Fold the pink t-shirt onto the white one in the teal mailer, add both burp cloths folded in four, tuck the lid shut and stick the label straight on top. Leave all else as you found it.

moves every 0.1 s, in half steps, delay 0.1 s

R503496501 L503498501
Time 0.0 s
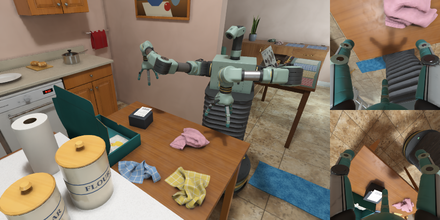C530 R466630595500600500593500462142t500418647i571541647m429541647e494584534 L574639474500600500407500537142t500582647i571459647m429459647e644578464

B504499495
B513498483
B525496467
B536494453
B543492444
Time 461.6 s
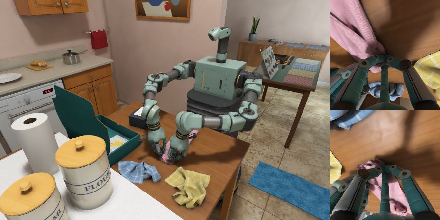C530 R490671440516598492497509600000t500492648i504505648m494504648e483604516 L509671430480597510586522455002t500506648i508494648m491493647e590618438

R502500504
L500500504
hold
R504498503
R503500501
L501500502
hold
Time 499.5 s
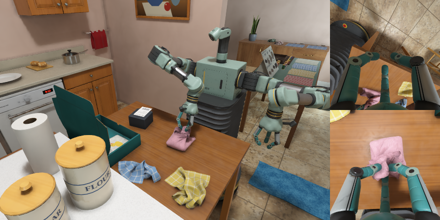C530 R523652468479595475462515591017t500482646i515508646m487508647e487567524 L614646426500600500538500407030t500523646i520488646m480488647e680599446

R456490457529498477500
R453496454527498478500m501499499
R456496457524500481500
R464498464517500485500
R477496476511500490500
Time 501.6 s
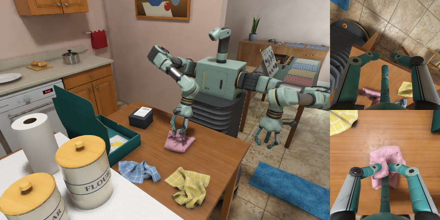C530 R516652460476593473459516590016t500482646i515508646m488507646e488566524 L614646426500600500538500407030t500523646i520488646m480488647e681599446

R521512525471498523500
R521514525470500524500
R521516525470500524500
R523522524471500523500
R524526526471498523500
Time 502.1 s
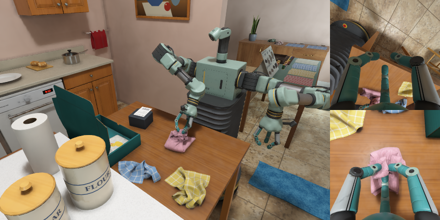C530 R520654464461580454455526585016t500482646i515508646m488507646e495563520 L614646426500600500538500407030t500523646i520488646m480488647e680599446

R525534528472498525500
R526536529472498525500
R524534526477498521500
R519526520481498516500
R511514513
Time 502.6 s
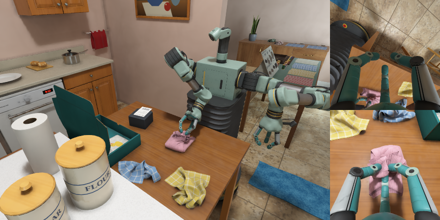C530 R525661468450562440448534579016t500482646i515508646m488507646e513567508 L614646426500600500538500407030t500523646i520488646m480488647e680599446

R504506509
hold
hold
hold
hold
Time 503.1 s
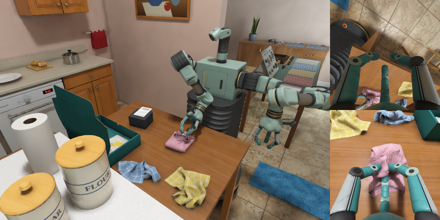C530 R526663469448557437446535577016t500482646i515508646m488507646e518570505 L614646426500600500538500407030t500523646i520488646m480488647e680599446

Rt500484500i511506500m494503500
Rt500482501i512507501
Rt500481501i512507502
Rt500479500i514508502
Ri514508500
Ri513508499
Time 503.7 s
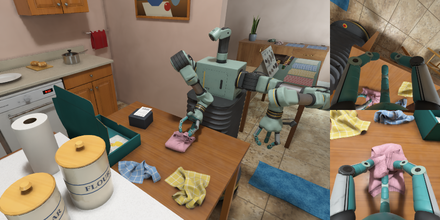C530 R526663469448558437446535577046t500460648i528516647m482510646e519570505 L614646426500600500538500407030t500523646i520488646m480488647e680599446

Ri511506499
hold
hold
hold
hold
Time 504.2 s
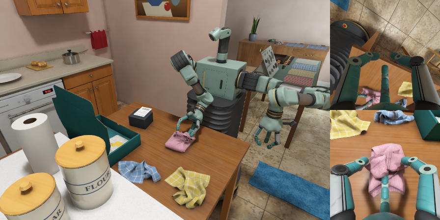C530 R526663469448558437446535577065t500450647i544525647m482510646e518570505 L614646426500600500538500407030t500523646i520488646m480488647e680599446

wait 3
R504500509504500496500
R509504518509500491500
R515504526517500485500
R519502533525500479500
R520496535530500476500
R517488534531500473500
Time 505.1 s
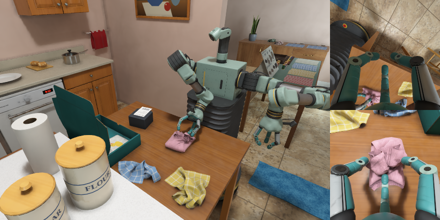C530 R528664473452566442449533580065t500450647i544525647m482510646e513570507 L614646426500600500538500407030t500523646i520488646m480488647e680599446

R513476527531500473500
R509464518531500473500e431476550
R498448505529500474500e428470558
R491436496529498474500
R481434485529498474500
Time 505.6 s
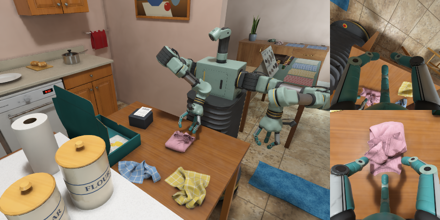C530 R531660478466585459454523586065t500450647i544525647m482510646e499565516 L614646426500600500538500407030t500523646i520488646m480488647e680599446

R472438476531496473500
R463452462531496473500
R458464452531496473500
R452478444530496476500
R449486438529496477500
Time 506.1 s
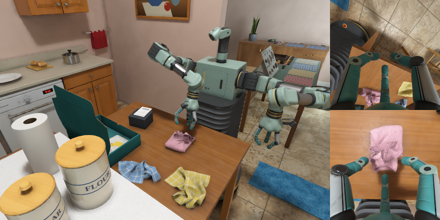C530 R526649472483596479456512589065t500450647i544525647m482510646e487563527 L614646426500600500538500407030t500523646i520488646m480488647e680599446

R449502438526496480500
R453514441522496482500
R461524454518496487500
R472524467513496489500
R482518482
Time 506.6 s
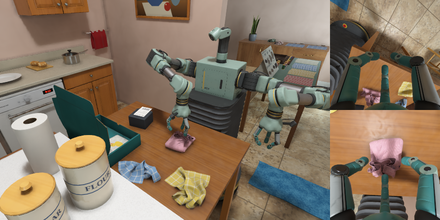C530 R516650460498600497455502589065t500450647i544525647m482510646e485572522 L614646426500600500538500407030t500523646i520488646m480488647e681599446

R492508493
R497500499500500500500
hold
hold
hold
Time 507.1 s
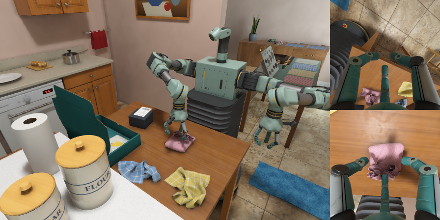C530 R514653458500600500454500589065t500450647i544525647m482510646e486575520 L614646426500600500538500407030t500523646i520488646m480488647e681599446

Rt500521500i486493501m489507501
Ri487493501m482511504
Rt500521500i487493501m481511504
Rt500510499i487492499m481511502
Rm480511500
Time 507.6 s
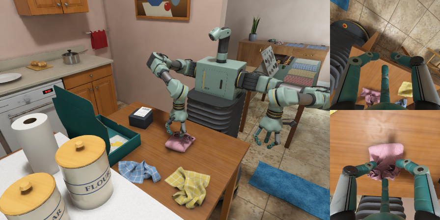C530 R514653458500600500454500589053t500472647i531518648m465521650e486575520 L614646426500600500538500407030t500523646i520488646m480488647e681599446

Ri493496499m480511499
Rt500501500m480511497
Rm484509497
Rm488507497
hold
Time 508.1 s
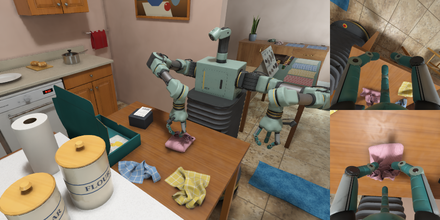C530 R514653458500600500454500589066t500475647i522513647m437536648e486575520 L614646426500600500538500407030t500523646i520488646m480488647e681599446

hold
R496502497505500497500
R496506491513498494500
R494512487521496487500
R496518487528494484500
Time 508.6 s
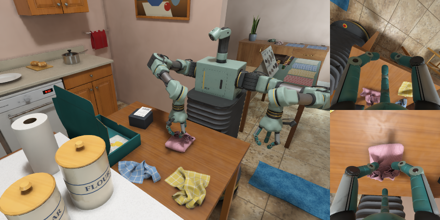C530 R514653457502600504453497588069t500475647i522513647m432539647e487576519 L614646426500600500538500407030t500523646i520488646m480488647e681599446

R496524488530492480500
R500528496532492479500
R507532505527496482500
R514532520522498487500
R521526532513500491500
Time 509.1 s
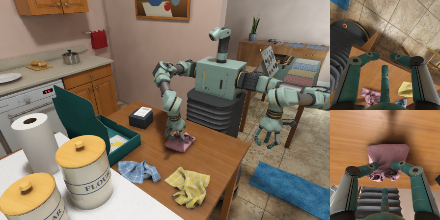C530 R514659456514596525449486585069t500475647i522513647m432539647e494585510 L614646426500600500538500407030t500523646i520488646m480488647e681599446

R523516542
R526506547
R529502548
R529500548
R529502548
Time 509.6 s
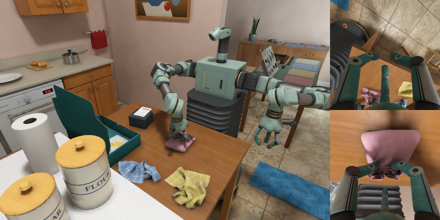C530 R519662464517594529448484584069t500475647i522513647m432539647e491587512 L614646426500600500538500407030t500523646i520488646m480488647e681599446

R529502548
R529504548
R529504548
R529504548502500499500
R528504546
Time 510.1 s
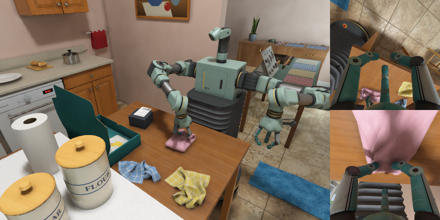C530 R525663473517594529448484584069t500475647i522513647m432539647e486585516 L614646426500600500538500407030t500523646i520488646m480488647e681599446

R529504544
R524502539
R519500533
R511500521
hold
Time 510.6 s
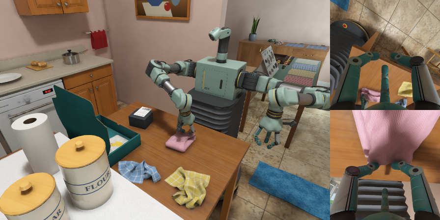C530 R530664480517594530448483584069t500475647i522513647m432539647e483585518 L614646426500600500538500407030t500523646i520488646m480488647e681599446

R503498505
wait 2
R499484503499504503500
R498470501498510505500
R494456496497520508500
R491452491496528511500
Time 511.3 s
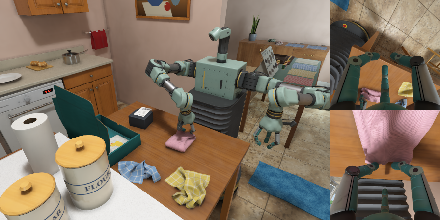C530 R531663481517594529450483585069t500475647i522513647m432539647e483584519 L614646426500600500538500407030t500523646i520488646m480488647e681599446

R486458485496534513500
R483468479496538515500
R478476473496540515500
R473480469498540514500
R470484466497540513500
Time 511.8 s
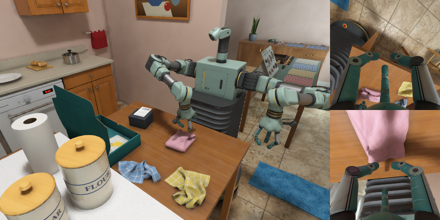C530 R528655477514596523473481594069t500475647i522513647m432539647e484578521 L614646426500600500538500407030t500523646i520488646m480488647e681599446

R469488464497540513500
R471492465496540513500
R472494467496538513500
R475498468495538512500
R476500470496540511500
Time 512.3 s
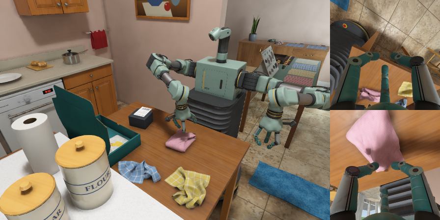C530 R522653469511598518502482598069t500475647i522513647m432539647e485576520 L614646426500600500538500407030t500523646i520488646m480488647e681599446

R476506470496540511500
R476508470496540511500
R476512470495540512500
R477512471494540510500
R479512475496534509500
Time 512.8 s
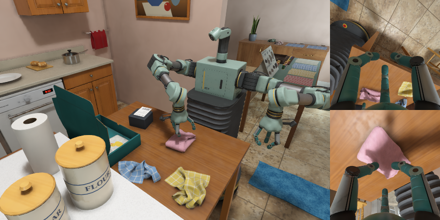C530 R517655462508599513531485594069t500475647i522513647m432539647e487577518 L614646426500600500538500407030t500523646i520488646m480488647e681599446

R484510481496526506500e513506489
R490506489497516504500
hold
R498498501
hold
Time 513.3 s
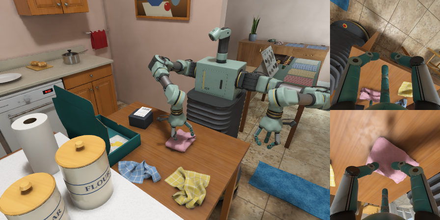C530 R513657458505599509547489587069t500475647i522513647m432539647e488578517 L614646426500600500538500407030t500523646i520488646m480488647e681599446

hold
Rt500480500i492495501m509495501
Rt500478501m520489504
Rt500478501i491495501m520489504
Rt500484499i491495499m519489502
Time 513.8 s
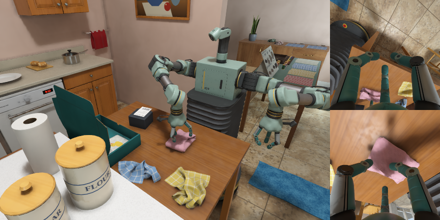C530 R513657458505599509548489587068t500457647i516509648m444532649e488578517 L614646426500600500538500407030t500523646i520488646m480488647e681599446

Rm517490501
Rt500494499m516491500
Rm514492500
Rm514492499
Rm513492499
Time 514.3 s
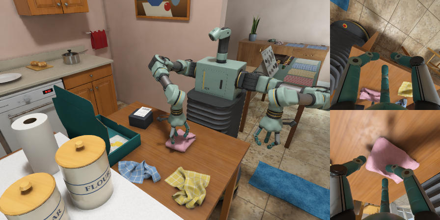C530 R513657458505599509547489587052t500444647i509505647m469518651e488578517 L614646426500600500538500407030t500523646i520488646m480488647e681599446

Rm513492499
Rm513493498
Rm513492497
hold
hold
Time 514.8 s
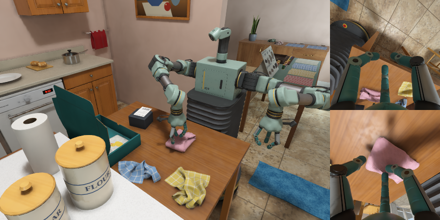C530 R513657458505599509548489587037t500444647i508505647m488507648e488578517 L614646426500600500538500407030t500523646i520488646m480488647e681599446

R499504503
R498512501
R496524500
R496532500
R496536500
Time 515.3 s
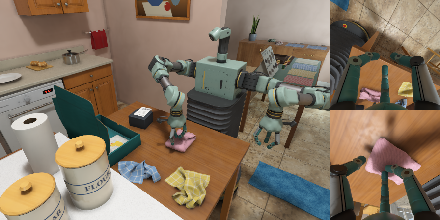C530 R513660458505599509548489587035t500444647i508505647m491505647e488579517 L614646426500600500538500407030t500523646i520488646m480488647e681599446

R496538500
R496538502
R499538503
R499532503
R501526502
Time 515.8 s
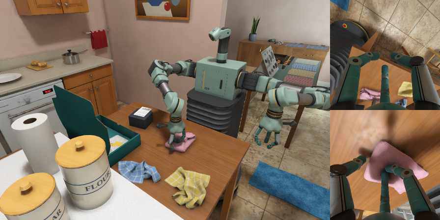C530 R512668457505599509547489587034t500444647i508505647m491505647e488584515 L614646426500600500538500407030t500523646i520488646m480488647e681599446

hold
hold
hold
hold
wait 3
Rt500523500
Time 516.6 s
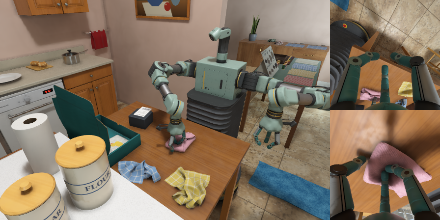C530 R512670457505599509548489587034t500444647i508505647m492504646e488586515 L614646426500600500538500407030t500523646i520488646m480488647e680599446

Rt500515504
Rt500514503
Rt500515502
Rt500519499
Rt500520498
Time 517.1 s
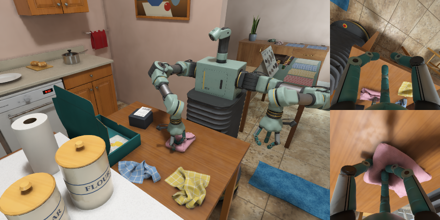C530 R512670457505599509548489587021t500463650i508505647m492504646e488586515 L614646426500600500538500407030t500523646i520488646m480488647e680599446

R500504504t500521496
Rt500521495
hold
hold
hold
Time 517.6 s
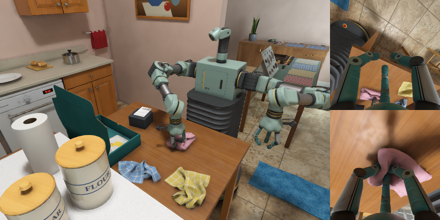C530 R512670457505599509548490587010t500484649i508509647m493508647e488586515 L614646426500600500538500407030t500523646i520488646m480488647e680599446

R500488504496500502500
R500468504492500506500
R500440504485500510500
R501416506476502514500
R501400511470504517500
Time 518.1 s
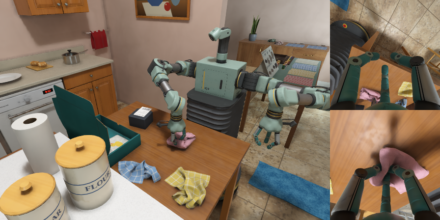C530 R512665457502600504548496588009t500486649i508509647m492509647e487583516 L614646426500600500538500407030t500523646i520488646m480488647e681599446

R500398513467504519500
R496398515465504520500
R494400514465504520500
R487398513470506520500
R479396511473506518500
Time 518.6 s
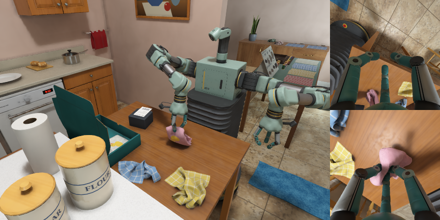C530 R511644458488597481549523584009t500487649i508509647m492509647e485565527 L614646426500600500538500408030t500523646i520488646m480488647e681599446

R468398512475506517500
R457402513475506517500
R444408513473506518500
R434418511473506518500
R420432511476506514500
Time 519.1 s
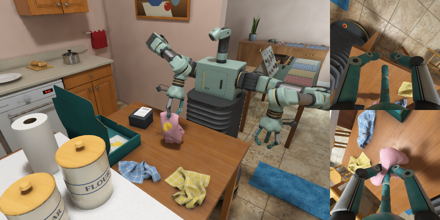C530 R503624460474590464548544576009t500487649i508509647m492509647e485552539 L614646426500600500538500407030t500523646i520488646m480488647e681599446

R410446512479506513500
R403458511483506511500
R397466509485506510500
R395472505487506509500e468510543
R394476504487504509500e468514538
